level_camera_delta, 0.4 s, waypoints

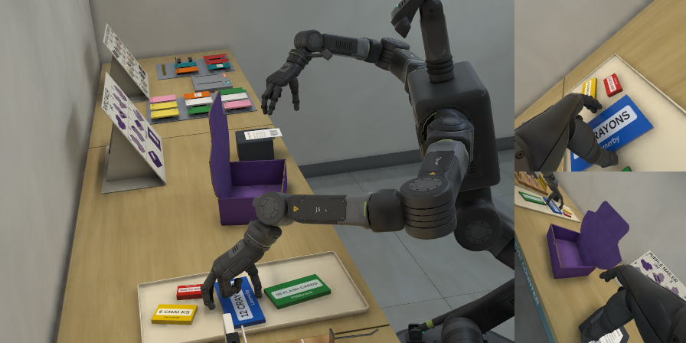R 22 660 2058, -13 98 -11, -75 -18 -64, 96, tips 15 -12 123, 23 104 125, 6 106 125, -10 40 66, -22 39 60. L -116 824 1300, 0 100 0, 98 0 21, 87, tips 15 4 124, 24 -97 125, 6 -97 125, -10 -40 66, -21 -39 60. Base. Camera 1643, -3 38 92, 100 8 0

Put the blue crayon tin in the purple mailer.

R500500500t500501500i500502500m500500500r500500501l501500500 L500501500500500500483t500489500i500508500m500507500r500500501l500500500 B500500500
